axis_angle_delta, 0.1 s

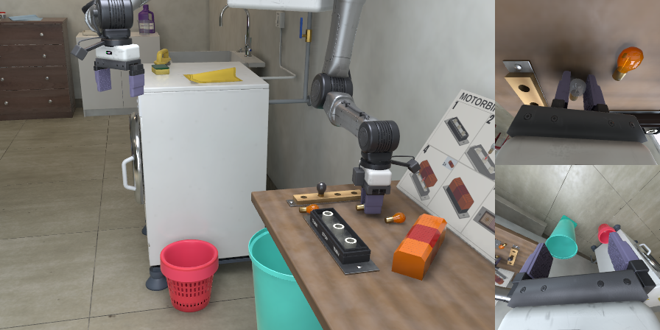R 536 -163 272, 0 0 -100, 0 -100 0, 94. L 317 409 19, 0 0 -100, 84 54 0, 24. Base. Camera 1413 699 532, -81 -47 -35, -51 86 2

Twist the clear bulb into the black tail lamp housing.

right position: 0.0 0.0 0.0
left position: 0.4 0.1 1.6; rotation: 0.57 0.71 0.41 1.2; gripper: 2.2
base: 0.0 0.0 0.0
